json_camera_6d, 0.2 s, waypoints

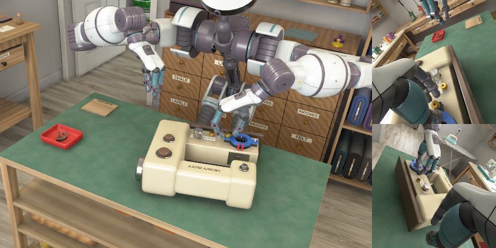R -122 -121 1482, -9 85 51, 61 45 -65, 5, tips 22 40 153, 24 77 155, 9 54 93. L 143 24 1409, -10 85 52, 99 3 14, 26, tips 21 -35 153, 34 -81 154, 9 -81 154. Base. Camera 874, 8 -85 -52
{"right": {"position": [-0.122, -0.121, 1.482], "rotation": [0.784, -0.258, 0.565, 0.615, 0.452, -0.647], "gripper": 0.005, "thumb": [0.022, 0.040, 0.153], "index": [0.024, 0.077, 0.155], "middle": [0.009, 0.054, 0.093]}, "left": {"position": [0.143, 0.024, 1.409], "rotation": [-0.099, -0.526, 0.844, 0.990, 0.033, 0.137], "gripper": 0.026, "thumb": [0.021, -0.035, 0.153], "index": [0.034, -0.081, 0.154], "middle": [0.009, -0.081, 0.154]}, "base": [0.000, 0.000, 0.000]}

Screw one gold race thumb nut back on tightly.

{"right": {"position": [-0.122, -0.121, 1.482], "rotation": [0.784, -0.258, 0.565, 0.615, 0.452, -0.647], "gripper": 0.005, "thumb": [0.022, 0.040, 0.153], "index": [0.023, 0.077, 0.155], "middle": [0.009, 0.054, 0.092]}, "left": {"position": [0.141, 0.026, 1.410], "rotation": [-0.099, -0.526, 0.844, 0.990, 0.032, 0.137], "gripper": 0.016, "thumb": [0.021, -0.041, 0.153], "index": [0.034, -0.076, 0.154], "middle": [0.009, -0.078, 0.154]}, "base": [0.000, 0.000, 0.000]}
